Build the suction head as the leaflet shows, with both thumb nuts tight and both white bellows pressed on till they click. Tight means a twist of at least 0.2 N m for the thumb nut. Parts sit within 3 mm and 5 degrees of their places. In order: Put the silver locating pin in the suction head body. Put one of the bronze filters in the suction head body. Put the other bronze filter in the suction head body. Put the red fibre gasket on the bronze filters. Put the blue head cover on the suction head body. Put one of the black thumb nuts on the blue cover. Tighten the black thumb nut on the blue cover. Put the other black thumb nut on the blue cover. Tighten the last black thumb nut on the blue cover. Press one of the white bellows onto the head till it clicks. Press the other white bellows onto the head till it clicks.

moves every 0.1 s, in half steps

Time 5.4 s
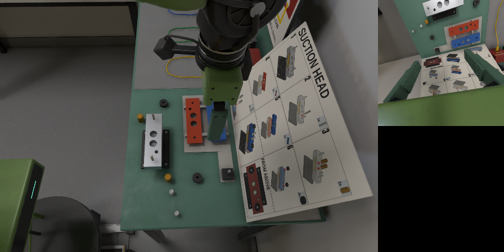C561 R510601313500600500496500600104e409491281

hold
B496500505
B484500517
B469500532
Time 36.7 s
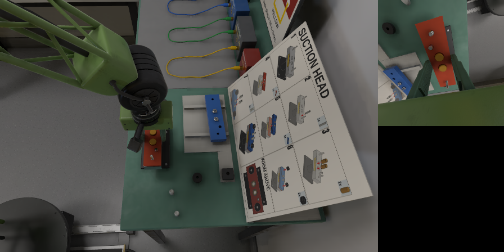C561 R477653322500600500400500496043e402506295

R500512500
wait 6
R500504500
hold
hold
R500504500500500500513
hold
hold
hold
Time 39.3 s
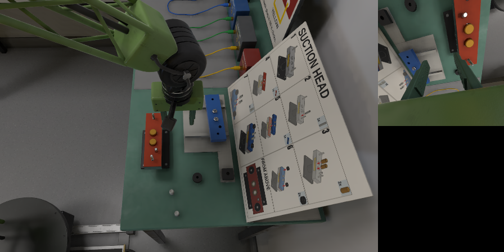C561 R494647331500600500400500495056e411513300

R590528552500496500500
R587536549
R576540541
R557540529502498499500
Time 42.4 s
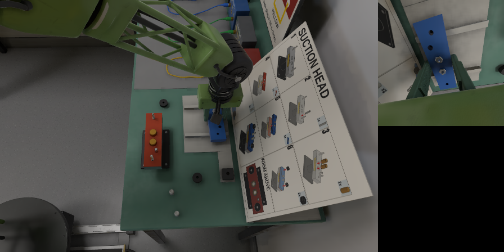C561 R521667346500600500400500492044e434535312

R497486500
R492472496
R471452485
R448440471500502500500
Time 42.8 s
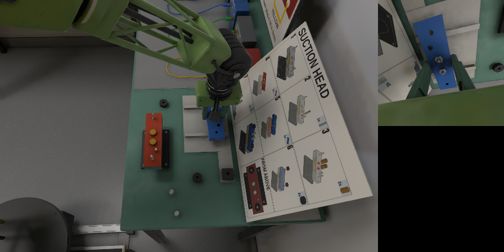C561 R518661345500600500400500492044e430530310

R431434462
R422442456501502502500
R415450454501504502500
R414454452
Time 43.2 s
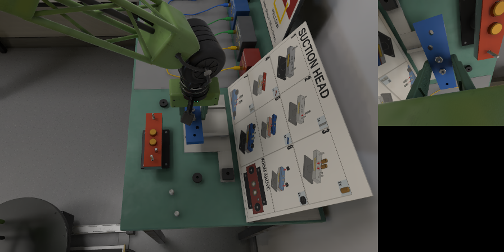C561 R503650337500600501400500494044e414516302

R411462452498502501500
R414468452498502501500
R425480461
R441494469
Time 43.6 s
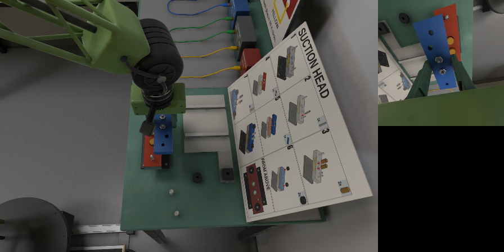C561 R483642326501600500400501495044e399505295

R464508479500502500500
R480514487
R492510496
hold
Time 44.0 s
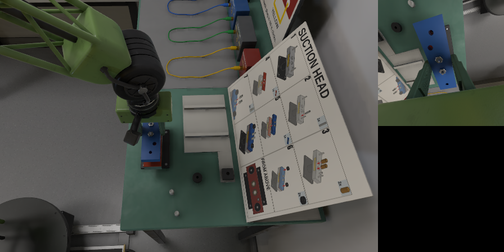C561 R477645323501600500400501496044e397503293

hold
hold
R499504498
R499512498
R500520500
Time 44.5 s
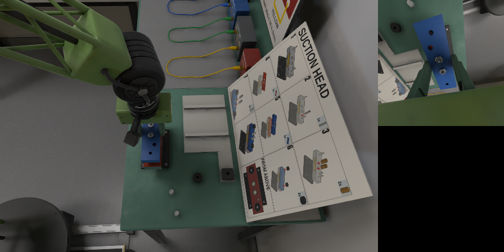C561 R477646322501600500400501496044e397503294

R500524500
R500526500
R500526500
R500516500
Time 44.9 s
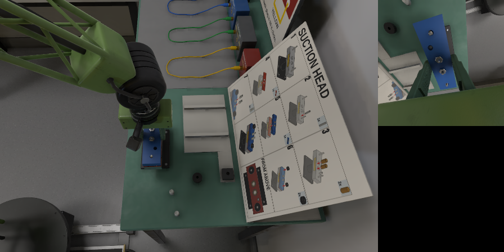C561 R477652322501600500400501496044e401506295

R500504500
R500500500500500500500
hold
hold
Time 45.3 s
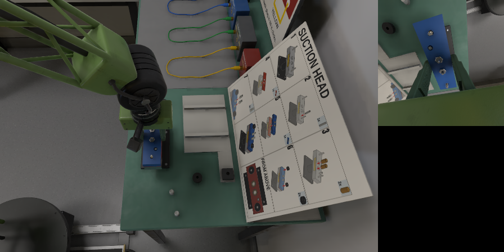C561 R477652322500600500400500496044e401506295

R500502500500500500512
hold
hold
hold
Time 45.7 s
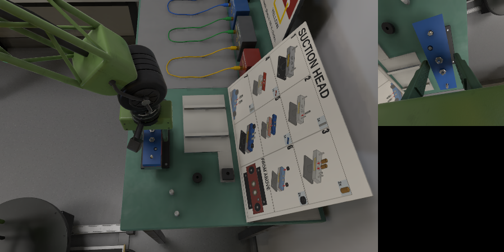C561 R477653322500600500400500496056e401506295

R500496500
R501484502
R502468506
R502448523500498500500
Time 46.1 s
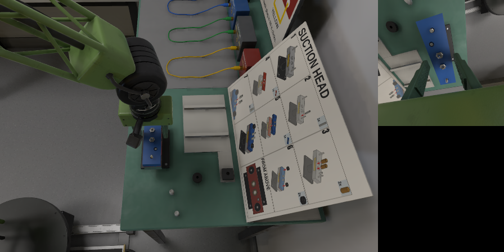C561 R477649323500600500400500496056e399505295

R503440548500492500500
R506462578500476500500
R510494600498462501500
R512528606498454501500
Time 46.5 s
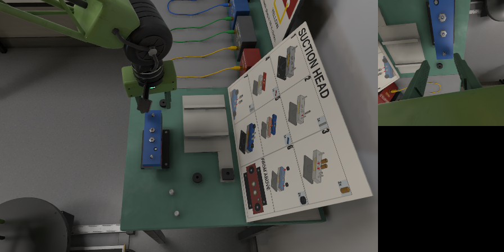C561 R479642342500600499403500475056e397505302

R510550600500454500500
R511570584502458499500
R508582567502466499500
R504576542503480500500
